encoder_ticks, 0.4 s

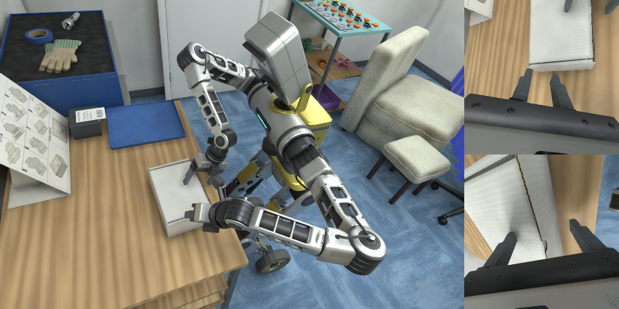R joints 121 -2 -115 118 -99 63 27, 352 46 68, 44 3 -90, -90 -5 -44, 92. L joints -42 100 47 122 -67 51 -71, 418 231 161, 38 -55 -75, -85 11 -51, 32. Torso joints 296. Base. Camera 535 647 902, -31 -61 -73, -93 35 10
3426,2029,735,3386,927,2769,2358,92,1575,3189,2587,3436,1288,2625,1235,32,296,0,0,2048

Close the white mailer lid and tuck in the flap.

3460,2062,783,3380,1004,2793,2290,91,1569,3380,2607,3357,1320,2722,1423,36,295,0,0,2048
